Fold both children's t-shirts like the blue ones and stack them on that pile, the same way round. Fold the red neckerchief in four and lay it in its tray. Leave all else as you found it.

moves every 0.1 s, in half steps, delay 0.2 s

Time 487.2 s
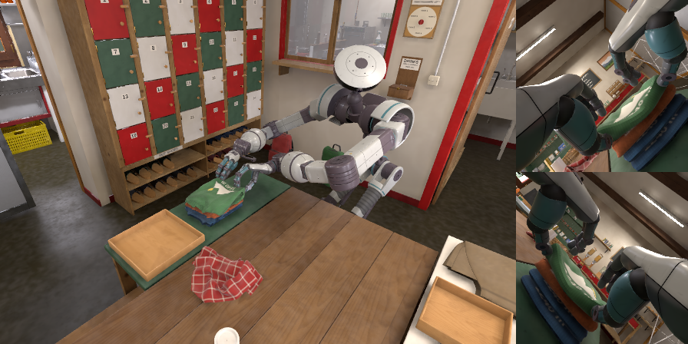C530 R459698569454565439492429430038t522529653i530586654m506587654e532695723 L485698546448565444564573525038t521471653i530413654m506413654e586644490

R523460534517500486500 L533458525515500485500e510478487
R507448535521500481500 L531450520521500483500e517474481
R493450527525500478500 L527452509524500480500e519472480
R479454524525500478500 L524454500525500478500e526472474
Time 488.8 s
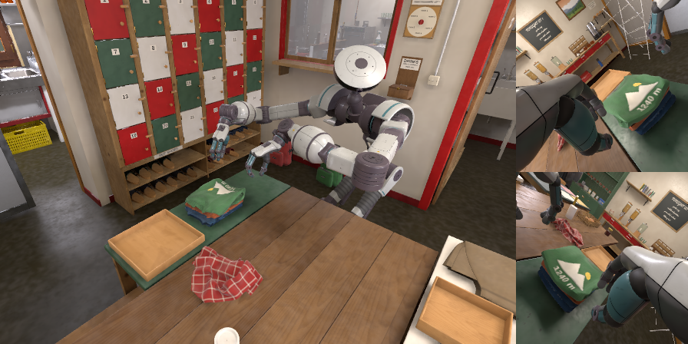C530 R454677586487597478472475407037t522529653i530586654m506587654e514667719 L503676544481597482584525548038t521471653i530413654m506413654e606633474

hold
R493500495500502500500 L497500492501500498500t500499500
R483502488502504496500t500504500i500497500m500499500 L491500481503498497500t500494500i500503500m500501500e509494493
R466504477505506493500t500501500i500499500 L481504463506496496500t500499500i500501500e511494494
R451506468509508493500t500503500i500498500 L474506450509494493500t500496500i500502500
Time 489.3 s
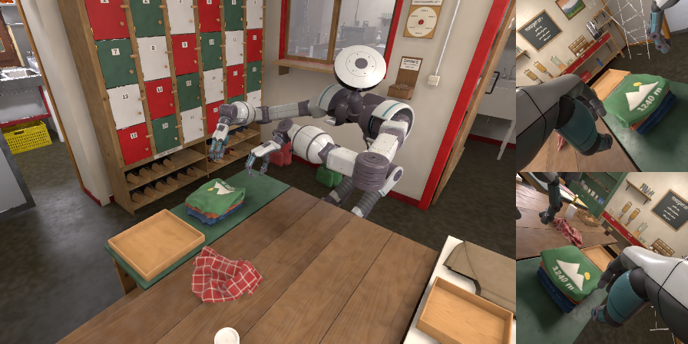C530 R454676586486597478471475408037t522529653i530586654m506587654e514667719 L503676544482597482584525548038t521471653i530413654m506413654e606633474

R440510457510510491500t500499500i500501500m500499500 L466510437510494491500t500502500i500499500m500501500
R434514452512512492500 L462514431512494492500
R432516451512514492500 L459518432513492490500e512506492
R434518450512514492500 L460520435513492490500e506504496
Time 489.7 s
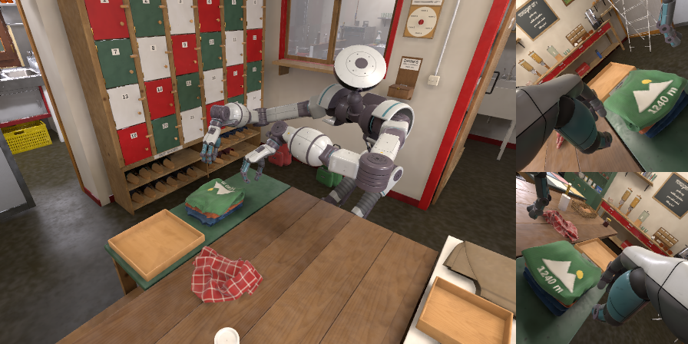C530 R443678578492599485464483408034t522531653i530585654m506586654e509666706 L497678533488599488583516553034t521468653i530415654m506414654e609633473

R438522452509514493500 L459522439509492493500e500508500
R440526452509514495500 L460528441507494494500e494512504
R444534454508514497500 L460534446506494496500e488514508
R446540453507514499500 L461538448504494495500
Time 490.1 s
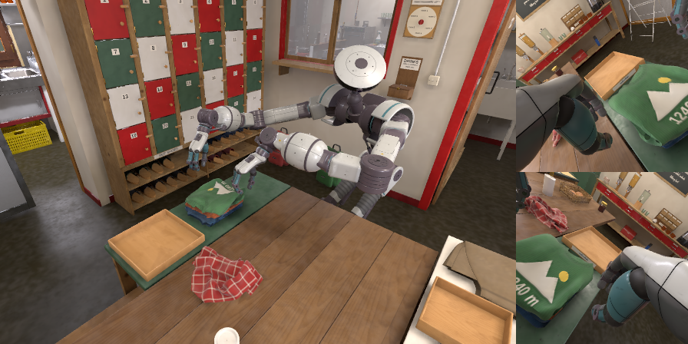C530 R429683568498600493454493411035t522530653i530586655m506586654e503664687 L489683519496600496581506559035t521470653i530414654m506414654e609634472

R454542456506514501500 L463542454503494497500
R462540462504512500500 L468540462503494499500i500501500
R472530473504508502500 L478528475501496498500
R483518484501506503500 L487516486500498500500
